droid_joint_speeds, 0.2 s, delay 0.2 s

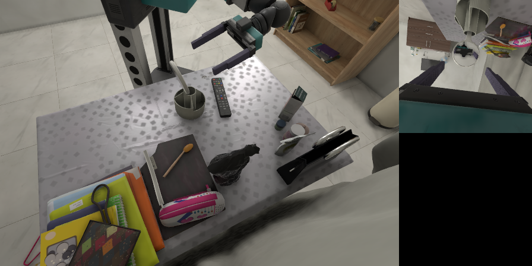R joints 31 83 49 -73 -98 99, 358 -487 231, -65 -72 -26, 74 -67 0, 128. Torso joints 607. Camera 505 -976 608, -15 50 -85, 94 34 3

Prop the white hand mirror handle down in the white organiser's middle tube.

done
